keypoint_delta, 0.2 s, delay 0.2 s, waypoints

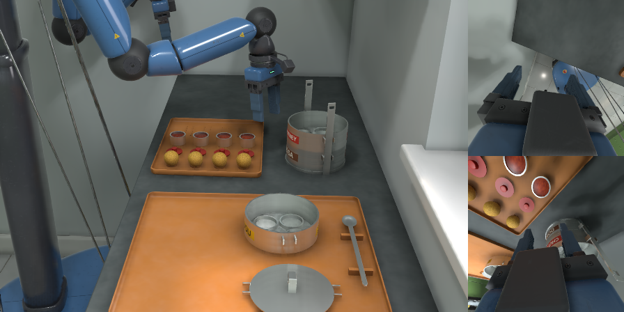R 84 558 1338, 9 99 -7, 65 0 76, 56. L -214 492 1819, 13 99 11, 14 9 -99, 94. Base. Camera 1494, 0 45 89, 100 0 0

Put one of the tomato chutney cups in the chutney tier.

R462528529530499492495499514 L501500500498501500499500500 B501499500
